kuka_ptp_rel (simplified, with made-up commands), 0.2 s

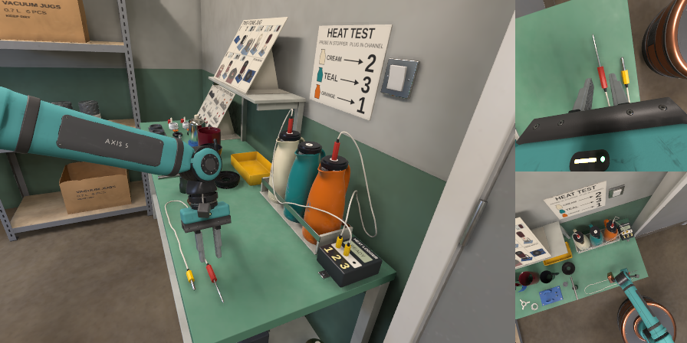R joints 13 5 109 -21 71 -69, 631 -205 68, -15 -31 -94, -90 43 0, 30. Camera 284 -610 552, 71 56 -43, 64 -77 5

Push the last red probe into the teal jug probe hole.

PTP_REL {A1 0.39, A2 0.62, A3 1.54, A4 -0.37, A5 -2.20, A6 -0.04}
